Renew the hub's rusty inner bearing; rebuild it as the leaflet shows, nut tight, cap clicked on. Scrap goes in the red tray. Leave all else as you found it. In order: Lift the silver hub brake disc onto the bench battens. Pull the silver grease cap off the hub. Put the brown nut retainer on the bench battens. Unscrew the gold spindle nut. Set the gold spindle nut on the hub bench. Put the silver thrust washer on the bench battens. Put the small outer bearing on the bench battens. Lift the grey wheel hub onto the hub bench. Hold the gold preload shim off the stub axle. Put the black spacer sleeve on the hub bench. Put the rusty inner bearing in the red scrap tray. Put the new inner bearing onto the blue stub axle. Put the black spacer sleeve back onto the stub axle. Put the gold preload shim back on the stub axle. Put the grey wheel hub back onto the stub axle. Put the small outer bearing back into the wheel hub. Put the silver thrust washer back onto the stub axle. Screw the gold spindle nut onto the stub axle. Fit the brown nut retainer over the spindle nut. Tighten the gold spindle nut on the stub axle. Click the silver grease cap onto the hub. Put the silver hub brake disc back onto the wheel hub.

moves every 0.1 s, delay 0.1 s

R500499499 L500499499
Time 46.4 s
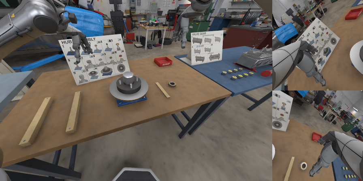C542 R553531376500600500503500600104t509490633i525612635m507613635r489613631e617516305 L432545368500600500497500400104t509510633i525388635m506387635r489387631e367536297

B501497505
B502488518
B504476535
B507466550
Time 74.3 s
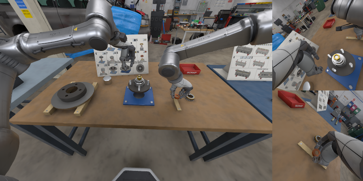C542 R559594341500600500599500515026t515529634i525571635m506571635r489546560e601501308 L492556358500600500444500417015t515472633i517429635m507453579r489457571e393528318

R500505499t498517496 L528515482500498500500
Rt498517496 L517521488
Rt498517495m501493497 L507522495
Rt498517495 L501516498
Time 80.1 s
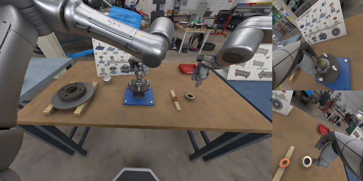C542 R582572349500600500529500596042t514522634i526580635m507580635r489543571e638504267 L504566351499600500562501422009t516468634i517434635m507451568r489453560e434497320

Lt503467486
Lt503467486
Lt503467486
L499499499t503467486
Lt502467486
Lt502467486
Lt502467486
Lt502467486
L499499499t502467486
Lt502467486
Lt502467486
Lt501476492i504525490
Lt500493498i501508498
Lt500501500i500499500
hold
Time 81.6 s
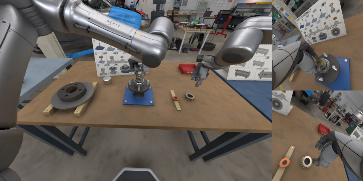C542 R581573349500600500529500596042t514522634i526580635m507580635r489543571e638504267 L504566351499600500562500422010t515469634i517434636m507451568r489453560e433497320

Li500499500
Lt500500499
Lt500503500i500497500
Lt499506500i500492499m500500502r500502504
Lm500499505r500501505
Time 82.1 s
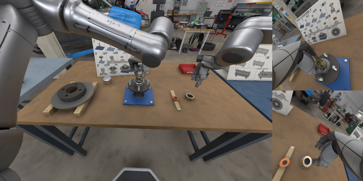C542 R581573349500600500529500596042t514522634i526580635m507580635r489543571e638504267 L504566351499600500562500422015t515472634i517431636m507451568r489453560e433497320

Lt500502500m500501505r500501506
L497499497t500499500i499499500m500500506r500501506
L489499491r500501505e494487491
L483498489m500499504r500502504e489483488
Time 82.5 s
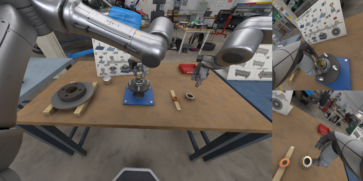C542 R581573349500600500529500596042t514522634i526580635m507580635r489543571e638504267 L503566351499600500562500422021t514475634i516424635m507452574r489455567e433497320

R498498498 L488497503i500501500m500500502e492493495
L499499519m500500502
L514500523m500500502r500500501
L525500514m500500502
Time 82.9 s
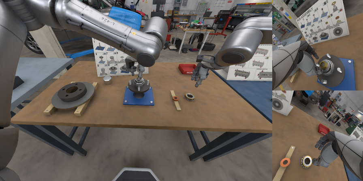C542 R581573349500600500529500596042t514522634i526580635m507580635r489543571e638504267 L500566353499600499562500421027t513481635i516424635m507452577r489457571e431493318

L525500499t502489499
L516499483t502490499m500501501
L499498473501500499500t500497500m500501501
L484498474t500501500m500501501
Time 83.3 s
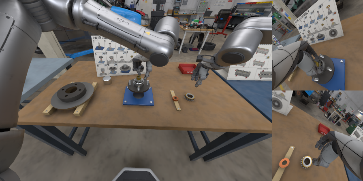C542 R581573349500600500529500596042t514522634i526580635m507580635r489543571e637504267 L509566351499600500562500422018t515472634i516425635m507452579r489456571e438494318

L474499486
L473500499i500508499
L483500515i500506499
L497500524i500501500
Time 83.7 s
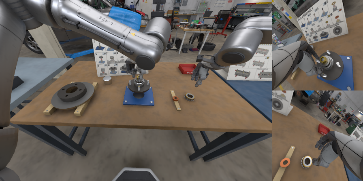C542 R581573349500600500529500596042t514522634i526580635m507580635r489543571e638504267 L500565348500600500562500421019t515474634i516424635m507453580r489456571e431492317

L514500523e517505505
L525499514
L525499499t502489499
L516499484t502490499
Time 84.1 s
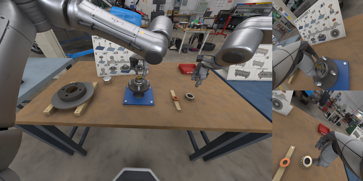C542 R581573349500600500529500596042t514522634i526580635m507580635r489543571e638504267 L505565355500600499562500421025t513480634i516425635m507453580r489456571e435494319

L499499474t500498500
L484498474
L474499485
L473500498i500508499
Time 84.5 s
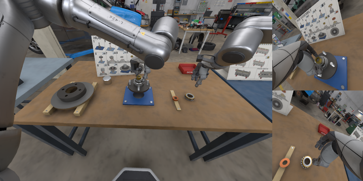C542 R581573349500600500529500596042t514522634i526580635m507580635r489543571e638504267 L505565347500600501562501421021t515473634i516418636m507453580r489456571e436492317

L483499515
L497500525i500501500
L514500523
L525499513
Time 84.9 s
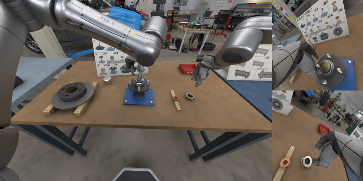C542 R581573349500600500529500596042t514522634i526580635m507580635r489543571e638504267 L500565352500600500562500421022t514477634i517425635m507453580r489456571e430494318

L525500499t502489499
L516500484t502491499
R498498498 L500499474t500498500e502492495
L485498474
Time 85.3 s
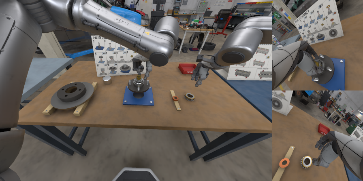C542 R581573349500600500529500596042t514522634i526580635m507580635r489543571e637504267 L509566351500600500562500422017t515472634i517425635m507453580r489456571e438494319

L474498485t500502500
L472499498i499508499
L483499515t500501500i500506499
L497500525i500502500
